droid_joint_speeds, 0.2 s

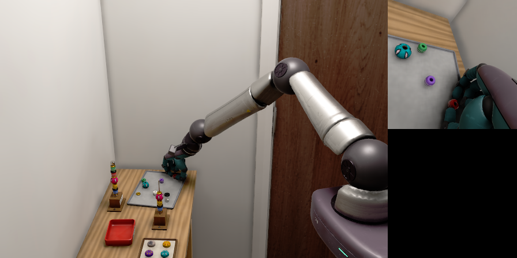R joints 84 73 34 68 107 -18 -138, 363 -612 1, 0 0 -100, 52 -85 0, 8, tips 17 31 106, 18 64 108, 7 43 74, -10 40 66, -21 39 59. Torso joints 769. Base. Camera 654 788 829, -23 -88 -41, -97 26 -2

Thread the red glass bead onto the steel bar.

[0.00, 0.00, 0.00, 0.00, 0.00, 0.00, 0.00, 0.97, 0.000, 0.000, 0.000, 0.000, -0.011, 0.000, 0.000, 0.000, 0.000, 0.000, 0.000, 0.000, 0.000, 0.000, 0.000, 0.000, 0.000, 0.000, 0.00]
